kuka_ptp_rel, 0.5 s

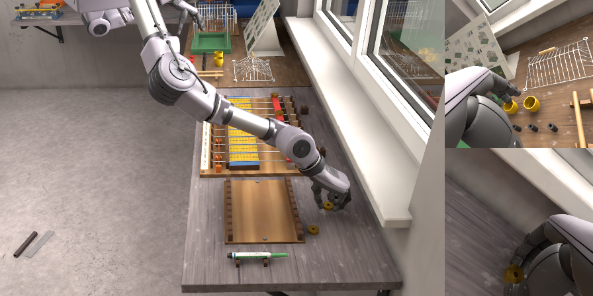R joints -14 49 66 43 -25 20, 334 -699 28, 0 -1 -100, 87 -50 0, 20, tips 15 28 124, 22 63 125, 5 62 126, -12 42 56, -28 39 51. L joints 2 27 112 23 -75 10, 487 386 190, 0 0 -100, -100 0 0, 96, tips 15 12 123, 26 -105 124, 5 -106 125, -16 -106 122, -40 -102 103. Torso joints 571. Base. Camera -327 -1296 743, 42 73 -53, 86 -51 -1

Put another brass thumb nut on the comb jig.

R: PTP_REL {A1 -24.25, A2 14.96, A3 19.54, A4 -11.95, A5 8.17, A6 26.78}
R: GRIP(5.1)
L: PTP_REL {A1 0.06, A2 0.41, A3 -0.07, A4 0.27, A5 0.07, A6 0.08}
